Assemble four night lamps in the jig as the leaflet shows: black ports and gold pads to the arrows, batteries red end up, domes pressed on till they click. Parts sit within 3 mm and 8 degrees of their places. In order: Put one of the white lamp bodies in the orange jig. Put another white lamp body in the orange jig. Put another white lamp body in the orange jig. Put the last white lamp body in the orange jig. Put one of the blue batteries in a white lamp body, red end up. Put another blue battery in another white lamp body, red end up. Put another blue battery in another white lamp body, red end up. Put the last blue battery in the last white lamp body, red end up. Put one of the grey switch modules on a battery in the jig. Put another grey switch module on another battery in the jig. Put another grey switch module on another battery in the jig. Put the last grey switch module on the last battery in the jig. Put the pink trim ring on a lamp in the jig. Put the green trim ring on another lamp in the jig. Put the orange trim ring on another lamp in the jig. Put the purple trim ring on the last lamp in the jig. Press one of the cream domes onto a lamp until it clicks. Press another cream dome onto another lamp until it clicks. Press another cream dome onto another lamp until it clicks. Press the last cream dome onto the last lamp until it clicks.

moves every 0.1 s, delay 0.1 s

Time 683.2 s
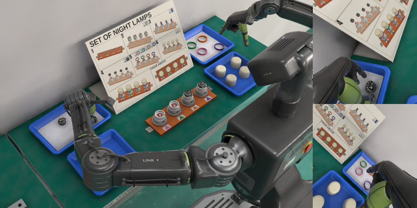C548 R576734550500600500422500562072t515488623i515606624m506543574r490540566l479539560e668709528 L439768477500600501504501400024t515481624i515427625m506457574r490460566l479461560e463710382

L501506499t500495499i500505499m500500499r500500498l500500499
L501504499t500498500i499500500m499500500r500500499l501500500
Lt500497500i500503500m500500499l500500499
Lt500502501i500498501m500500501r500500501l500500501
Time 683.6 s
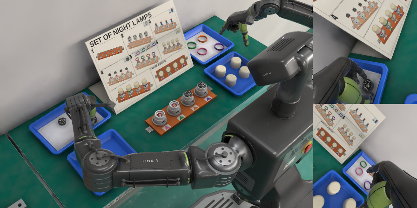C548 R576734550500600500422500562072t515488623i515606624m506543574r490540566l479539560e668709528 L440771477500600501504501400019t515478624i515430625m506457574r490460565l479461559e463711382

Lt500501500i500499500
hold
Lt500495500i500506500
Li500505500
Li500505500
Lt500496500i500503500
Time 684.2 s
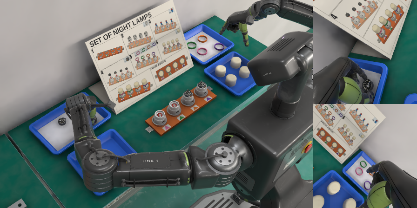C548 R576734550500600500422500562072t515488623i515606624m506543574r490540566l479539560e668709528 L440771477500600501504501400015t515475624i515433626m506457575r490460566l478461560e463711382

Lt500497499i500505499m500500499r500500499l501500499
Lt501493498i501509497m500500497r500500497l501500497
Lt501493498i501509497
Lt501491498i501509498m500500497r500500497l501500497
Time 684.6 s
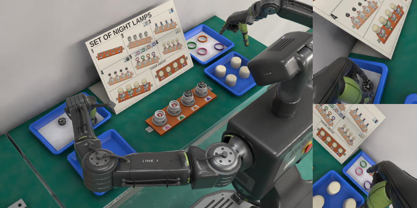C548 R576734550500600500422500562072t515488623i515606624m506543574r490540566l479539560e668709528 L440771477500600501504501400013t515475624i515435625m506457572r490460564l479461558e463711382

Lm500500497r500500497l501500497
L500498500i501508498m500500497
L500495500i501508498m500500497r500500497l500500498
L501488499m500500497r500500497l500500498
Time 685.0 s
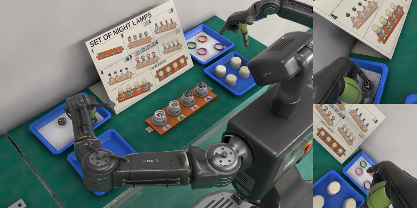C548 R576734550500600500422500562072t515488623i515606624m506543574r490540566l479539560e668709528 L439770477500600501504501400013t515474624i515435625m507457569r490460561l479461555e463711382

L502481499501498500500e501490497
L508473499501490500500m500500497r500499497l500499498
L516468499500481500500
L524473499499475500500m500500497
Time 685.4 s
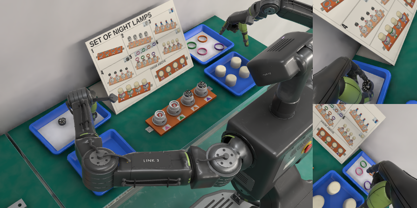C548 R576734550500600500422500562072t515488623i515606624m506543574r490540566l479539560e668709528 L443760477500600502519502402013t515474624i515435625m507457565r490459557l479460552e464704379

L529482499499472500500m500499498r500499499l500499499
L533487500500469500500e502489502
L536489500500467499500e500492510
L537491499500466499500m500499499r499499499l500499499e500489521
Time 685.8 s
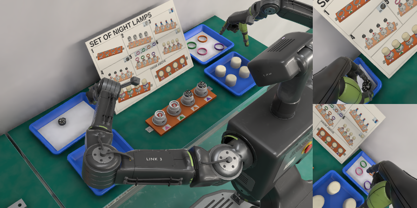C548 R576734550500600500422500562072t515488623i515606624m506543574r490540566l479539560e668709528 L457754476499600501559501420014t515474624i515435625m507456563r490458557l478459551e465699380

L537493499500466500500e502482531
L538495499500465500500
L538496499499465500500
L539496499499466499500e511481551
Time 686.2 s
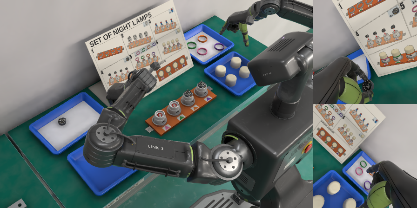C548 R576734550500600500422500562072t515488623i515606624m506543574r490540566l479539560e668709528 L472752476499600502591502459014t515474624i515435625m507455562r490458556l478458551e466692395

L539497499499465499500e516479553
L539497499499465499500e519483553
L539498499499466499500e524482551
L538500498498469499500e529477545
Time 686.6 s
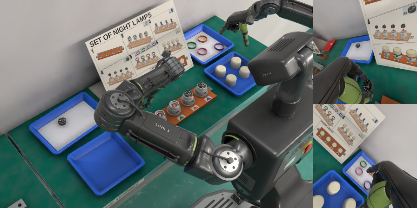C548 R576734550500600500422500562072t515488623i515606624m506543574r490540566l479539560e668709528 L489751476499600502600501508014t515474624i515435625m507455562r490458556l478458551e474683416

L537503498498472499500e533476540
L530507498499480499500e525486529
L519510498500491499500e513498518
L509508498500497498500
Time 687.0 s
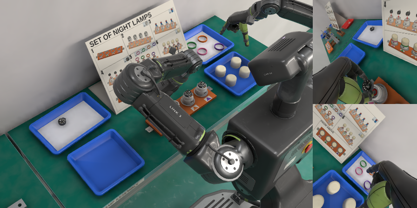C548 R577734550500600500422500562072t515488623i515606624m506543574r490540566l479539560e668709528 L501754476498600500593501536014t515474624i515435625m507455562r490458556l478458551e484677428

hold
L501500499
hold
hold
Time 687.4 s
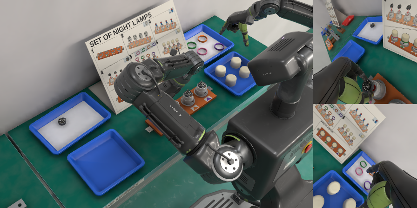C548 R576734550500600500422500562072t515488623i515606624m506543574r490540566l479539560e668709528 L502755475500600500593500537014t515474624i515435625m507455562r490458556l478458551e485678429

L500500499500501500500
L499502498500502500500
L499504497500502500500
L499506498
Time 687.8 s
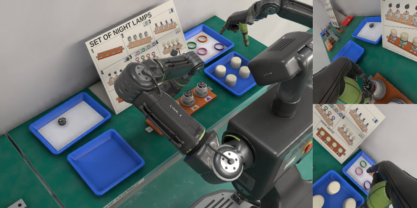C548 R576734550500600500422500562072t515488623i515606624m506543574r490540566l479539560e668709528 L502756475500600500594500535014t515474624i515435625m507455562r490458556l478458551e484678429

L500506499
L500505499
L500504499
L500503499
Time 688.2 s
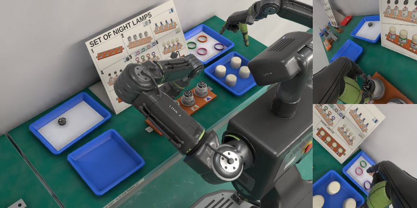C548 R576734550500600500422500562072t515488623i515606624m506543574r490540566l479539560e668709528 L502758475500600500594500535014t515474624i515435625m507455562r490458556l478458551e484680430

hold
hold
L500500498t500491498i501507498r500499500
Lt500496499i500503499
Lt500501500i500499500r500501500
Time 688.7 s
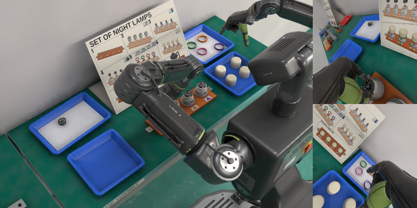C548 R576734550500600500422500562072t515488623i515606624m506543574r490540566l479539560e668709528 L502759475500600500594500535014t515474624i515435625m507455562r490457556l478458551e484680430

L500497499t500503500i500498500r500501500
L500490499t500505500i500496500
L498483499t500513500i500486500m500501504r500501502l500501501
L490478499500501500500i500485500m500501506r500501506l501502505
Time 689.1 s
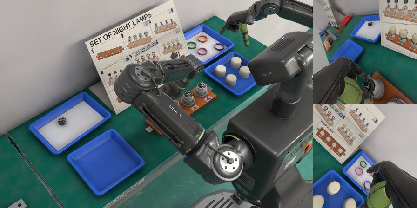C548 R576734550500600500422500562072t515488623i515606624m506543574r490540566l479539560e668709528 L502757475500600500594500535020t515478624i515431625m507455563r490458556l478458551e484678429

L479477499500504500500m500500506r500501505l500501504
L465484498500508500500m500500506l500500504
L454493498500510500500m500500505r500500502l500501504e484501470
L449500498500512500500m500501505r500500502l501501504e483505469
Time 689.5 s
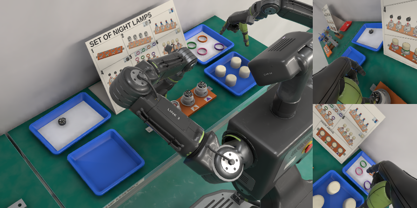C548 R576734550500600500422500562072t515488623i515606624m506543574r490540566l479539560e668709528 L491749475500600500596500527037t515489624i515418625m507456570r490460561l478460556e479677418

L449502498501512500500r500500502l501501503e484508470
L450504498501512500500r500500502
L450504498500512501500r500500502
L450504498500512501500r500500502
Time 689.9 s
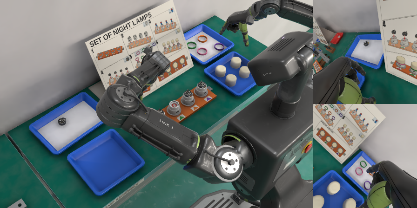C548 R576734550500600500422500562072t515488623i515606624m506543574r490540566l479539560e668709528 L469750475500600500600500510037t515489624i515418625m507457574r490460564l479461559e472681406

L450504499501512500500
L450504498501512500500r500500501e492511480
L449504498501513501500e494510483
L450503499501513501500e492517485
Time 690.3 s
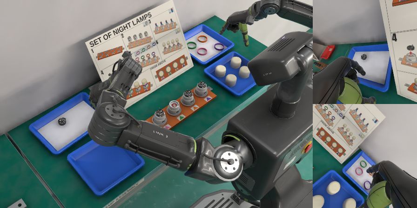C548 R576734550500600500422500562072t515488623i515606624m506543574r490540566l479539560e668709528 L447752475500600499600499492037t515489624i515418625m507457574r490460566l479461559e468686397

L451504499500512500500e491523488
L450505499501512500500e493520493
L451507499501512501500e496514497
L456508499501510501500
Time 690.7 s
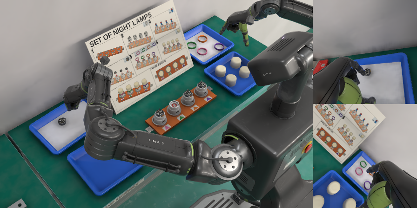C548 R576734550500600500422500562072t515488623i515606624m506543574r490540566l479539560e668709528 L425755474501600499596499474037t515489624i515418625m507457574r490460566l479461559e465694394

L463511499501508500500
L476512500
L488511500
L496506501501500501500
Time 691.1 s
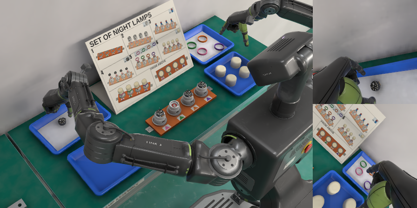C548 R576734550500600500422500562072t515488623i515606624m506543574r490540566l479539560e668709528 L411760474501600499594499465037t515489624i515418625m507457574r490460566l479461559e464699396

hold
hold
hold
L501502499500500501500t500494500i500506500
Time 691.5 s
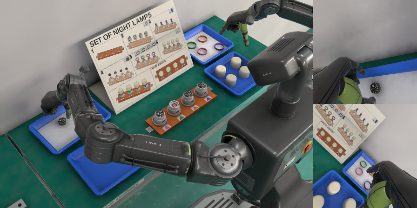C548 R576734550500600500422500562072t515488623i515606624m506543574r490540566l479539560e668709528 L410761474500600500594500465037t515489624i515418625m507457574r490460566l479461559e464700396

L502506499t500497500i500502500
L502509498501500501500t501493500i501506500m500500498r500500499l500500499
L501511499t500496500i500505500m499500500r500500501l500500501
L500512499
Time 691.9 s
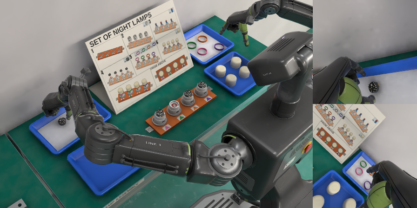C548 R576734550500600500422500562072t515488623i515606624m506543574r490540566l479539560e668709528 L411764474499600501594501465029t515484624i515423625m507457573r490460565l479461559e464701396

L501512499t500497500i500504500m500500501r500500501l500500501
L501511499t500497500i500503500
L500510499t500500501i499500500
L500507499t500496500i500504500m500500499r500500499l501500499
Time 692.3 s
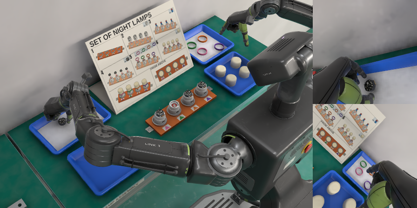C548 R576734550500600500422500562072t515488623i515606624m506543574r490540566l479539560e668709528 L411769474499600501594501465023t515480624i515427625m506457574r490460567l478461560e464704396

L501504499t500498500i500501500m500499500
Lt500495499i501505499m500500499
Lt499500500i500499500m500500501
hold
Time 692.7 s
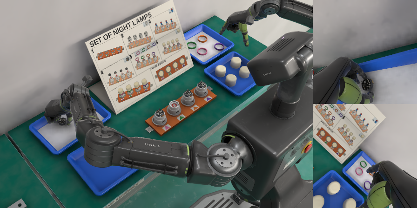C548 R576734550500600500422500562072t515488623i515606624m506543574r490540566l479539560e668709528 L411771474499600501594502465018t515477624i516430625m506457573r490460566l479461559e464704396

L500499500t500501500
hold
Lt500495500i499504500
Li500504500
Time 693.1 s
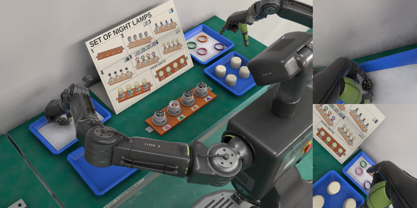C548 R576734550500600500422500562072t515488623i515606624m506543574r490540566l479539560e668709528 L411771474499600501594501465019t515477624i515429625m506457574r490460566l479461559e464704396

Li500505500
Lt501500500i500501500
Lt501496499i501505499m500500499
Lt501492498i501509498m500500497r500500497l500500497
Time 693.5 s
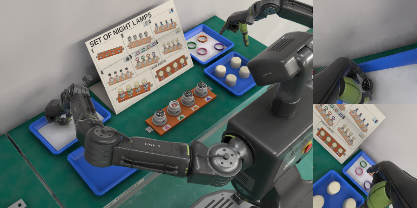C548 R576734550500600500422500562072t515488623i515606624m506543574r490540566l479539560e668709528 L411771474499600501594501465014t515474624i515432625m506457574r490460566l479461559e464704396

Li501508498
Lt500492498m500500497r500500497l501500497
Lm500500497r500500497l501499498
L500497499m500500497l501499498
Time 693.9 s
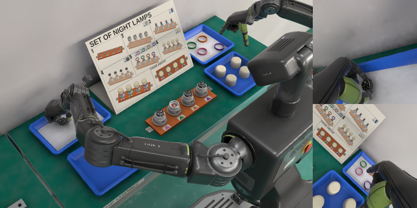C548 R576734550500600500422500562072t515488623i515606624m506543574r490540566l479539560e668709528 L411771474499600501594502465013t515473624i515433625m507457570r490460562l479461556e464704396

L500495499m500500497r500500497l500500498
L501489499m500500497r500500497l500500498
L502482499500501500500e501490500
L509472500500506500500m500500497r500499498l500499498
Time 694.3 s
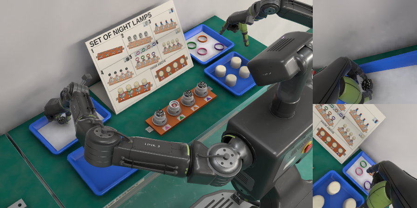C548 R576734550500600500422500562072t515488623i515606624m506543574r490540566l479539560e668709528 L411767474499600501593501464013t515472624i515433625m507456567r490460559l479460553e464702396

L518467502500513500500
L529471503500520500500
L539479504499524500500t501493499m500499498r499499499l500499499
L545486505500526500500
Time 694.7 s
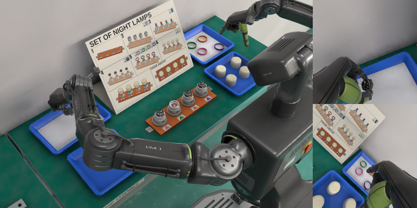C548 R576734550500600500422500562072t515488623i515606624m506543574r490540566l479539560e668709528 L423756476498600500581502441013t515472624i515433625m507456564r490459557l479459552e464698388

L546492506500527499500e502496483
L547495506500527499500i501508498r500499499
L547496506500527499500
L547496505500527499500
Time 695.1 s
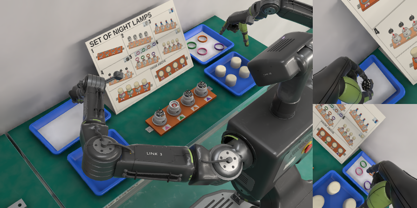C548 R576734550500600500422500562072t515488623i515606624m506543574r490540566l479539560e668709528 L443753478499600501551501414013t515473624i515433625m507455563r490458556l478459551e465697381

L547497505500526499500
L548497505500527499500
L547497505500527499500e500499503
L547496505500526499500
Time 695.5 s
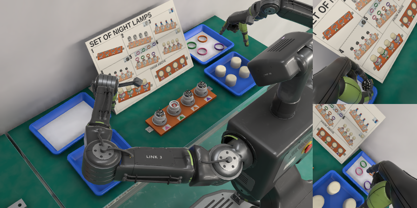C548 R576734550500600500422500562072t515488623i515606624m506543574r490540566l479539560e668709528 L463752481499600501513501401013t515473624i515433625m507455563r490458556l478459551e465698381

L548496506500527500500
L548497506500527500500
L547497505500526499500
L547496505500526499500
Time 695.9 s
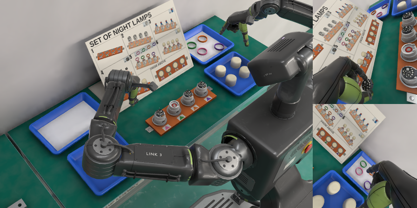C548 R576734550500600500422500562072t515488623i515606624m506543574r490540566l479539560e668709528 L484751483499600501473500404013t515473624i515433625m507455563r490458556l478459551e464699386

L546496505500526499500e500499523
L547498505499527499500e501498527
L546499505500526499500
L543502505500522499500
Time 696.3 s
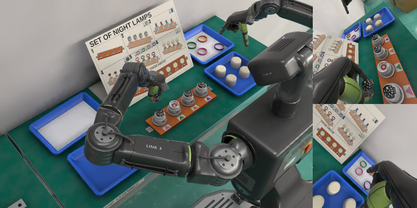C548 R576734550500600500422500562072t515488623i515606624m506543574r490540566l479539560e668709528 L504750486500600500438500421013t515473624i515433625m507455563r490458556l478459551e465699397

L538505504500518499500
L527509502500511500500
L515510500
L506506499
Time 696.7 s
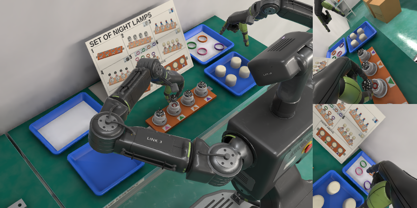C548 R576734550500600500422500562072t515488623i515606624m506543574r490540566l479539560e668709528 L516754487499600500425499434013t515473624i515433625m507455563r490458556l478459551e466700405

hold
hold
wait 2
L499501498500502500500
L498503497500505500500
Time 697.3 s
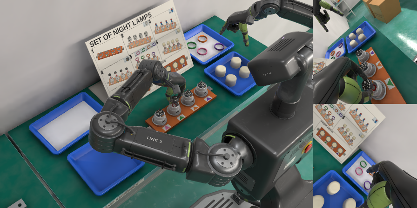C548 R576734550500600500422500562072t515488623i515606624m506543574r490540566l479539560e668709528 L516755487500600500425500434013t515473624i515433625m507455563r490458556l478459551e465701405

L499504497
L500505498
L500506499e500501501
L500505499
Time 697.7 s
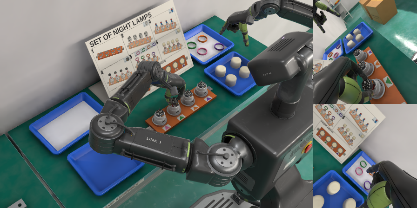C548 R576734550500600500422500562072t515488623i515606624m506543574r490540566l479539560e668709528 L516757487500600500423500437013t515473624i515433625m507455563r490458556l478459551e465703406

L500503499
L500503498
hold
hold
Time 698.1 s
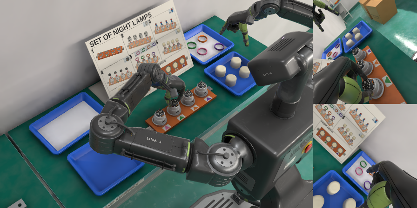C548 R576734550500600500422500562072t515488623i515606624m506543574r490540566l479539560e668709528 L516759487500600500423500437013t515473624i515433625m507455563r490458556l478459551e465703406

hold
R496502503500499500500t500511501i500489501 Lt500496499i500503499
R491507508500497500500 L500500499t499500500i500501500
R486513513500492500500t500510501i500492501 L500500499t500502500i500498500
